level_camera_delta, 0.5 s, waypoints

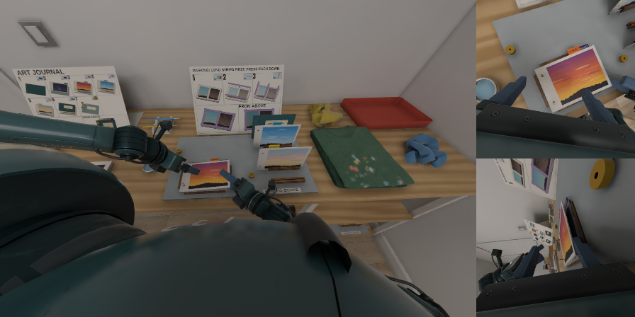R -40 476 305, -69 16 70, 24 97 2, 67. L -192 437 341, 24 89 39, 85 0 -53, 110. Base. Head 22 50. Camera 537, 0 77 64, 100 0 0

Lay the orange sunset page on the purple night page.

R528500503500500500501 L530484524500520499456 B500500500 E500500
